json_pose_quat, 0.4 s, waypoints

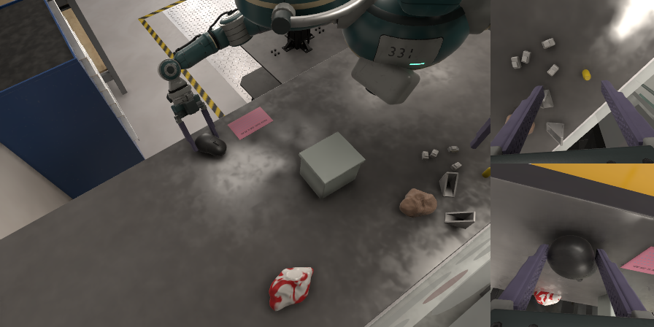R 239 -493 23, 42 41 -81, -77 63 -9, 66. L 215 253 114, 0 0 -100, 0 100 0, 80. Camera 756 -179 781, -51 -19 -84, -21 97 -10
{"right": {"position": [0.239, -0.493, 0.023], "rotation": [0.293, -0.420, 0.854, 0.094], "gripper": 0.066}, "left": {"position": [0.215, 0.253, 0.114], "rotation": [0.000, 0.000, -1.000, 0.001], "gripper": 0.080}}

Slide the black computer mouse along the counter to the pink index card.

{"right": {"position": [0.230, -0.502, 0.023], "rotation": [0.292, -0.413, 0.858, 0.089], "gripper": 0.060}, "left": {"position": [0.215, 0.254, 0.114], "rotation": [0.000, 0.000, -1.000, 0.000]}}
